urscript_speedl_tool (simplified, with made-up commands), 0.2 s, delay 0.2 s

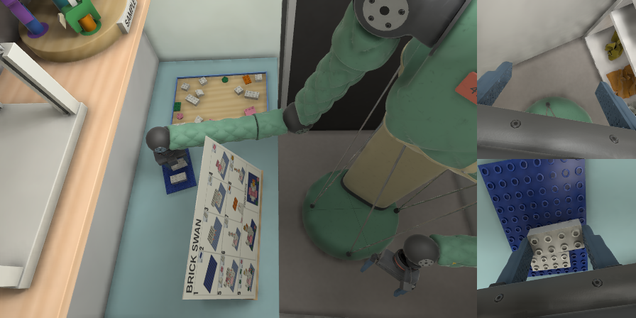R -355 996 438, 0 100 0, 94 0 35, 62. L 372 1060 -1, -32 86 -39, -78 0 63, 110. Base. Camera 1049, -10 91 41, 99 11 0

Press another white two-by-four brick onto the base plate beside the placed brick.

right: speedl(in_tool([-0.008, -0.009, 0.034, 0.01, 0.03, 0.03]), a=5)
right: rq_move(134)
left: speedl(in_tool([0.000, 0.000, 0.000, 0.00, 0.00, 0.00]), a=5)
left: rq_move(0)
set_base([0.000, 0.000, 0.00])
